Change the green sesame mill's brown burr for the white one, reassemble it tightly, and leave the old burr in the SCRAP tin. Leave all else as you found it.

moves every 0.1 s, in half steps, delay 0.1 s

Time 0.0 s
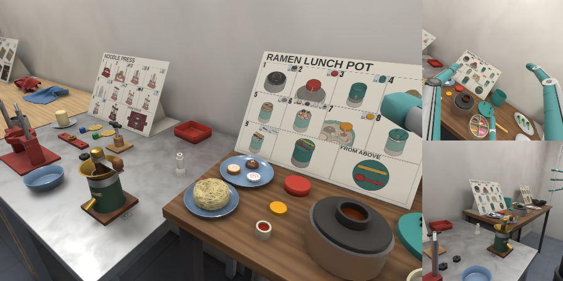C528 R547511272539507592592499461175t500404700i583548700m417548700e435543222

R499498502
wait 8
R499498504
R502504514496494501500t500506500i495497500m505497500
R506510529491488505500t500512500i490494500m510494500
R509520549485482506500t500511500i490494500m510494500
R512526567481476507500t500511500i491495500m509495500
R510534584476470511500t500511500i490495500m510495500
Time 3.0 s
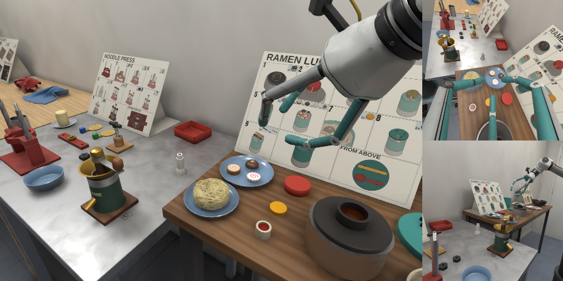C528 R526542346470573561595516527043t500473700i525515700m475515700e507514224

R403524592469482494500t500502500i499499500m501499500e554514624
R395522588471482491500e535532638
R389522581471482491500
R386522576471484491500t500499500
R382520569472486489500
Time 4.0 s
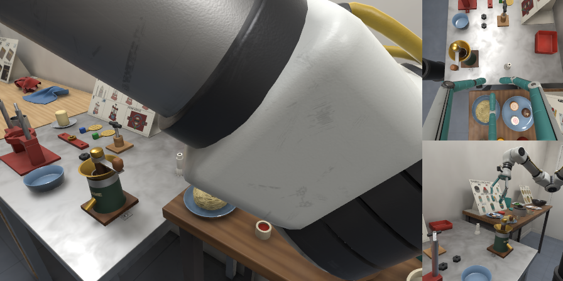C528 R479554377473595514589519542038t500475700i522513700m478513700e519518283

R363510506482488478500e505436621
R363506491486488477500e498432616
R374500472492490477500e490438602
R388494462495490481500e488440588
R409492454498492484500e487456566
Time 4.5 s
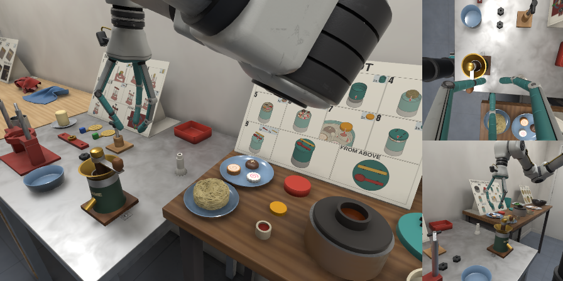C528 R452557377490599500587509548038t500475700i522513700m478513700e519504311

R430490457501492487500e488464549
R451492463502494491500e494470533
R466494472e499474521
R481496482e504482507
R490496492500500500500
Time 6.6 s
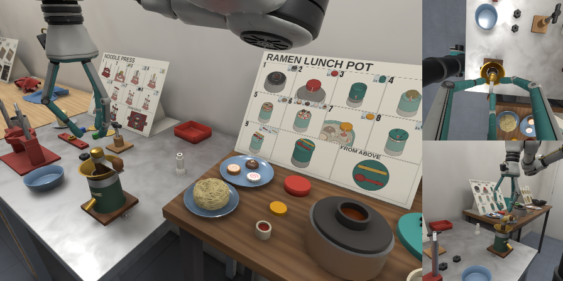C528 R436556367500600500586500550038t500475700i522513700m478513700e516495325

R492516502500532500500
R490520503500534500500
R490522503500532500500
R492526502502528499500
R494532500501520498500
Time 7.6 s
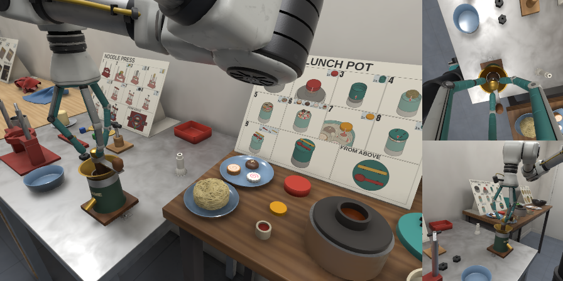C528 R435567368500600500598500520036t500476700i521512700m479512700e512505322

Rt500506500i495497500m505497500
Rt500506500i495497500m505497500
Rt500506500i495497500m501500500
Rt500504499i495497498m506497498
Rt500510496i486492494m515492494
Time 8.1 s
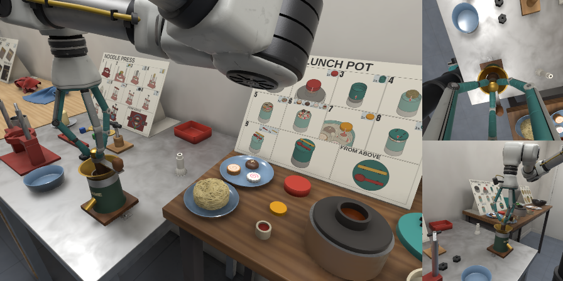C528 R434568368500600500598500520022t500484700i515508700m484509700e512505321

Rt500513494i482490492m519489492
Rt500513495
Rm518490493
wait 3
R498496499
hold
hold
R498496499500484500500
R498496499500468500500
R498496499500454500500
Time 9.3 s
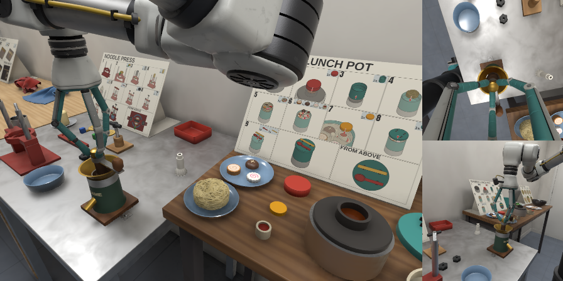C528 R435569368500600500597500525019t500485699i514508699m485508699e513505321

R498496501500450500500
R498496499500450500500t500513496i483488493m520493493e510472508
R498496499500452500500t500514495i483486492m523494492
R498494499500452500500t500515495i482483491m526495491
R498496501500450500500t500517494i480480490m528495490
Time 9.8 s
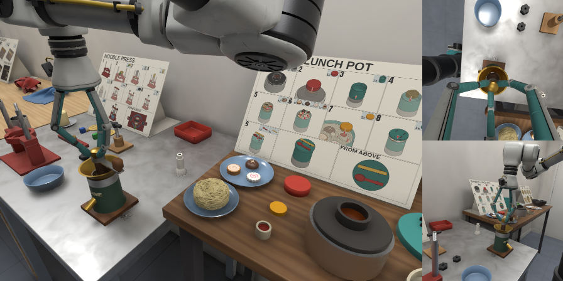C528 R435569368500600500582500558019t500486699i511511699m483504699e514501323

R498494501500450500500i482478490m530497490
R498494501500450500500i483476490m530500490
R498494501500450500500i485474490m531502490
R498494501502452499500i485473490m532504490
R498494501502466499500i486472489m532504490
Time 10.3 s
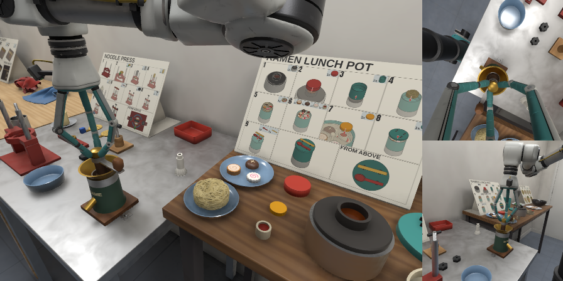C528 R435569368500600500555500584019t500486699i510512699m484502699e515497324

hold
R493496504500494500500i477482489m525495491
Ri473487489m518491492
Ri471490489m516490492
R489494505500494500500
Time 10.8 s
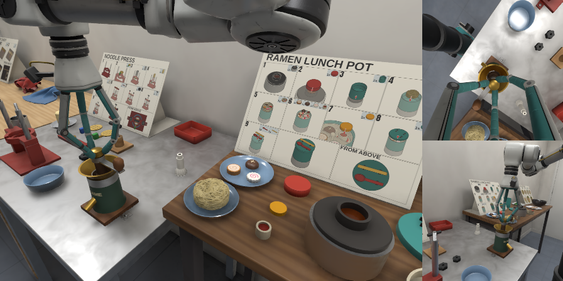C528 R436569367501600500545500589019t500486699i520503700m492511699e515496325

R489494505500458500500i472489489m517490492
R491496505501416502500e508464508
R491496505501384502500e511452511
R492496502501374502500t500516494m522493491
R492496502500370500500
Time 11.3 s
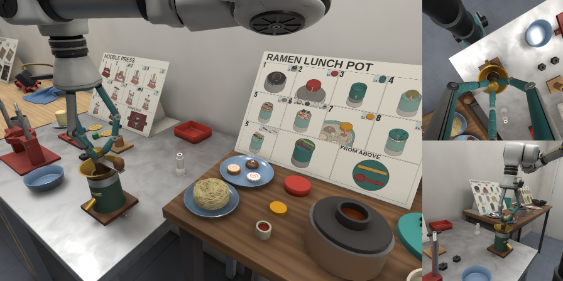C528 R435569368500600500496500600018t500486699i516508699m487507699e516491327

R492496502500370500500
R490494501500368500500
R492496500500370500500e505452511
R491496498500370500500m523495491e503452512
R491496498498370501500e503450512
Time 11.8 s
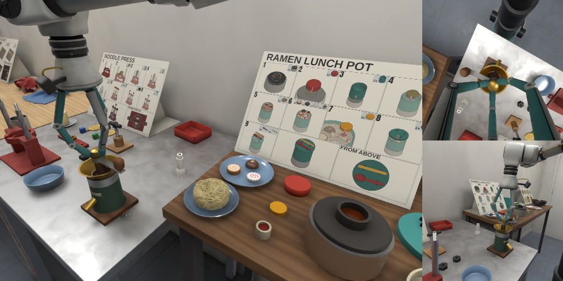C528 R435569368500600501415500552018t500485699i516508699m487507699e516482330

R491496498498368501500e503456510
R493496498498368501500e501454510
R493496496500370500500
R495496495500370500500
R495496495500370500500
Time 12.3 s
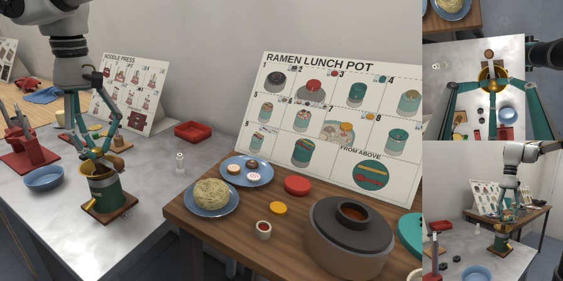C528 R435569368500600500409500458018t500485699i516507699m488508699e516472334

R495496495500370500500
R497496497500370500500t501516495i475486489m521494492
R497496497500370500500
R497496497500370500500
R497496497500370500500
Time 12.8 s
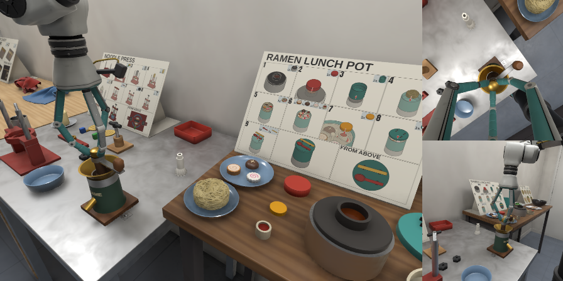C528 R434569368500600500485500401018t500486699i516508699m488508699e514463336

R499496498500370500500e487450512
R499496498499370498500
R500496500499370498500t501515495i474486489
R500496500500376500500t501511496i481489492m516495494
R500496500500412500500t500504499i493496498m506498498
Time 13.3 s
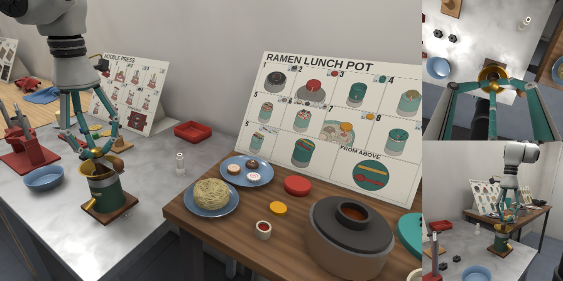C528 R434569368500600500574500433018t500486699i516509699m487508699e511454340

R502494501500462500500t500499500i501500500m500501500
R501494502500532500500t500499500i502500500m500501500
R501496502500588500500t500499500i502500500m500502500
R498498501500622500500t500499500i502501500m500502500
R498498501500634500500t500495500i505503500m495503500
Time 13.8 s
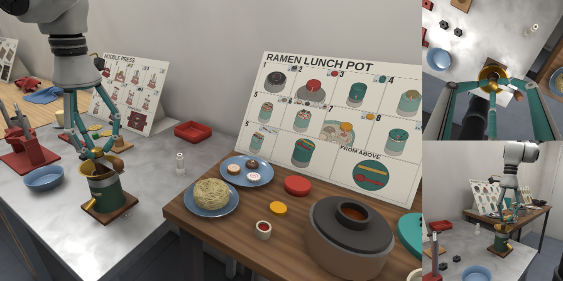C528 R435568368500600500572500431024t500482699i518509700m485510700e510452340

R498498499500638500500t500493500i503502500m494502500
R498498499499638498500t500495500m496501500
R498498499499638498500
R496500499500638500500
R496500501500638500500e510542485
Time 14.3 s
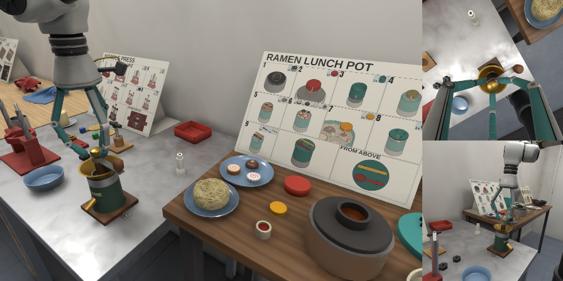C528 R435568368500600500477500403035t500476699i521511700m479512700e514461336

R498500499500638500500
R498498499499636498500
R496498499500636500500
R496498501500636500500
R496498501500638500500e506540484
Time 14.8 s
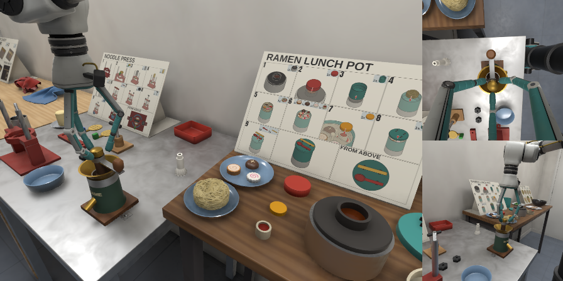C528 R435568368500600500404500471035t500476699i521511700m479512700e516471333

R498498499499638498500i500501500
R498498499499638498500
R498500499500638500500
R498500499500638500500
R498498501500638500500e501544481
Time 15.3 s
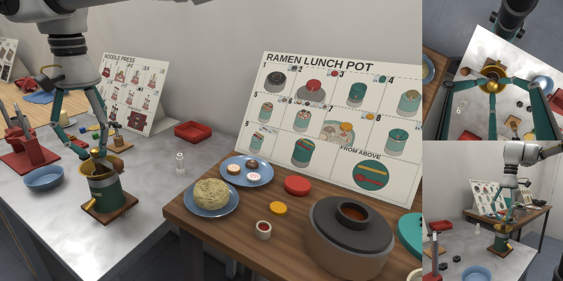C528 R435568368500600500427500568036t500476699i521512700m479512700e517481330

R496498501500636500500
R496498501500636500500
R496500499500638500500
R498500499499638498500e495544481
R498500499499638498500
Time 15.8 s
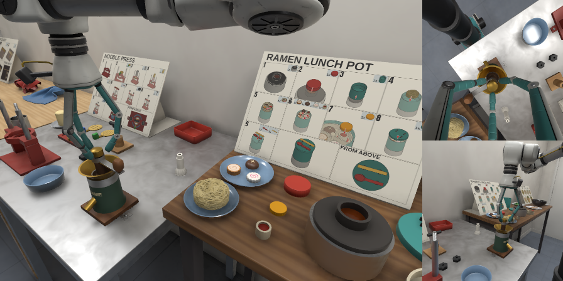C528 R435568368500600500522500598036t500476699i521512700m479512700e516491326

R498498501501636498500
R496498499502636499500t500502500i497498500m503498500
R498498499500638500500t500505500i495497500m505497500e490548478
R498498499500630500500i495497500m505497500
R498498501499592498500t500504500i495497500m505497500
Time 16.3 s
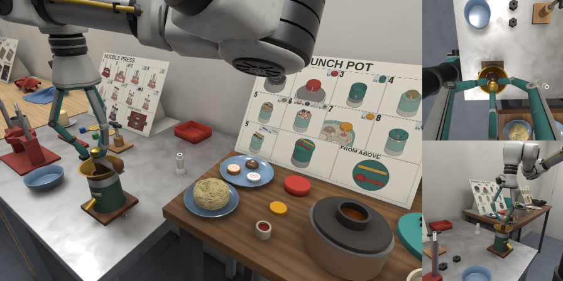C528 R435568368500600500595500530027t500480699i517510700m483510700e514502322

Rt500504500i495497500m505497500
Rt500505500i499500499m501500499
Rt500505498i491496496m509495496
Rt500511495i483491493m518489492
R498498499500492500500t500517493i476487490m524485489
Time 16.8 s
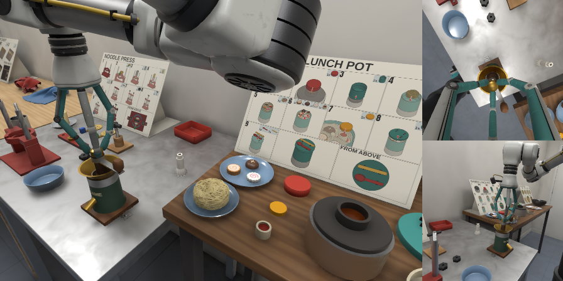C528 R435568368500600499600500501021t500483699i515508699m485509700e512506321

R498496499500454500500m523485490
R498496499500412500500t500515495e517462510
R498496499500380500500i478489491
R498496499500368500500m524486490
R498496499500364500500
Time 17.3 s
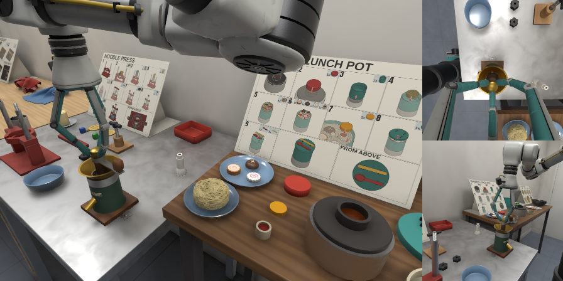C528 R435568368500600500586500551019t500484698i513507699m486508699e514501323

R498496499500364500500e516446514
R498496499500364500500
R498496501500364500500
R498496501500364500500
R498496501500364500500e509448512
